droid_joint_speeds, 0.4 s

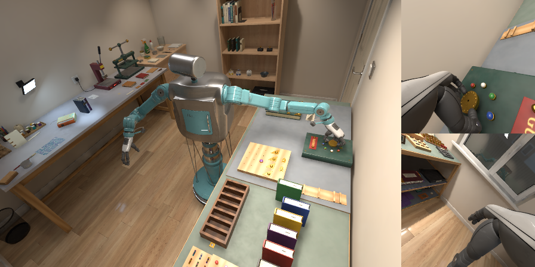R joints 25 54 -12 124 43 -86 34, 464 -326 128, 0 0 -100, 100 0 0, 96, tips 15 -12 123, 21 106 124, 4 106 125. L joints -42 39 86 71 59 -61 -13, 23 814 67, 1 3 -100, -47 -88 -3, 25, tips 16 -19 107, 17 -74 108, 6 -44 63. Torso joints 329. Base. Camera 1102 554 1014, -67 -38 -63, -37 92 -15

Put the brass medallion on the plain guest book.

[0.00, 0.00, 0.00, 0.00, 0.00, 0.00, 0.00, 0.00, 0.000, 0.000, 0.000, 0.000, 0.000, 0.000, 0.000, 0.000, 0.000, 0.07, -0.02, -0.08, -0.04, -0.03, 0.08, -0.02, 0.90, 0.000, 0.000, 0.000, 0.000, 0.000, 0.000, 0.000, 0.000, 0.000, 0.000, 0.000, 0.000, 0.000]
